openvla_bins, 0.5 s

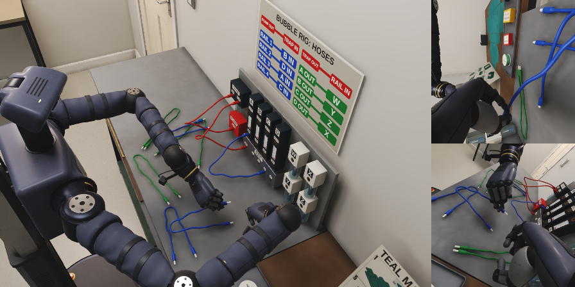R 124 266 1161, 0 71 71, -43 -64 64, 12, tips 17 28 106, 17 66 108, 7 44 74, -10 40 66, -22 39 59. L 16 201 1264, 72 39 57, -16 -70 69, 1, tips 16 -35 124, 17 -57 125, 7 -45 63, -10 -43 56, -22 -41 51. Base. Camera 1157, 0 -71 -71

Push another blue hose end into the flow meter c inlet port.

128 128 128 128 128 128 32 128 128 128 128 128 128 128 128 128 128 128 128 128 128 128 156 170 167 128 127 126 0 129 119 124 130 136 123 128 128 128 128 128 128 128 128 128 128 128 128
